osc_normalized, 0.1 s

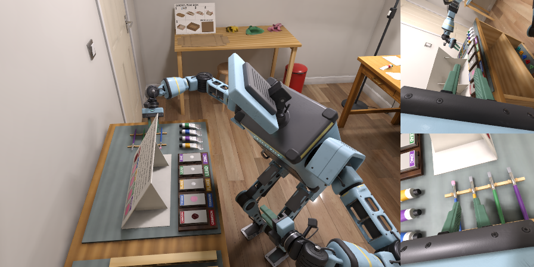R 477 -534 75, 31 56 -77, 87 -49 -1, 26. L 416 231 192, -13 -97 -21, -12 22 -97, 28. Base. Camera 887 565 972, -42 -65 -63, -83 55 -1

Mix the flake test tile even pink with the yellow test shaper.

[0.006, -0.014, -0.025, 0.017, 0.001, 0.003, 0.53, 0.000, 0.000, 0.000, 0.000, 0.000, 0.000, 0.49, 0.000, 0.000, 0.000]
